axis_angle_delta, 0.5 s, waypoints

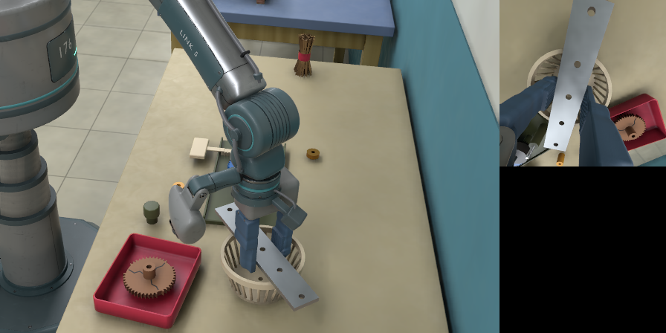R 609 -463 59, 0 0 -100, -80 -60 0, 41. Camera 656 -1173 771, -7 80 -60, 99 12 5

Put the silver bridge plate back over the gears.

position: -0.5 1.8 5.6; rotation: 0.01 0.03 -1.00 2.5; gripper: 3.1
